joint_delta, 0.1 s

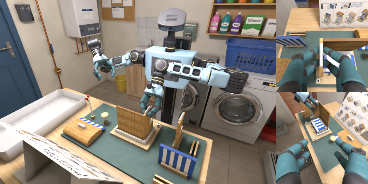R joints 20 65 19 123 -69 92 -109, 402 -252 254, 35 66 -67, 88 -47 0, 68, tips 19 -42 131, 19 42 131, -19 42 131, -19 -42 131. L joints 102 35 -87 116 -115 90 -10, 510 74 181, 61 1 -79, -1 -100 -2, 5, tips 18 9 131, 19 -12 131, -19 -11 132, -19 10 131. Torso joints 636. Base. Camera 996 299 600, -75 -43 -50, -50 87 0

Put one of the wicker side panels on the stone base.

R500500500500500500500501t500500500i500500500r500500500 L499500499500499499500516t500511500i500490499m500490499r500510499
